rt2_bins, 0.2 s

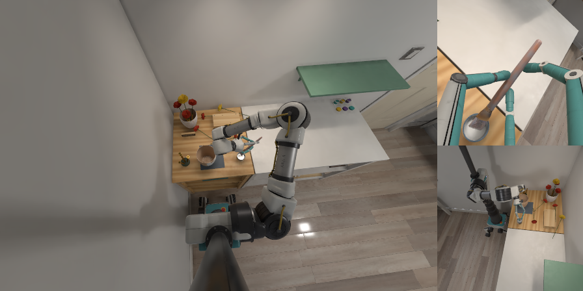R 463 -264 1002, 31 -76 -57, -93 -38 0, 30, tips 0 -5 198, 25 15 199, -26 14 200. Base. Camera 70 -10 1853, 42 -3 -91, -8 -100 0

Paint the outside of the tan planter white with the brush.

0 127 130 108 122 128 136 215 128 128 128 128 128 128 128 128 128 128 128 128
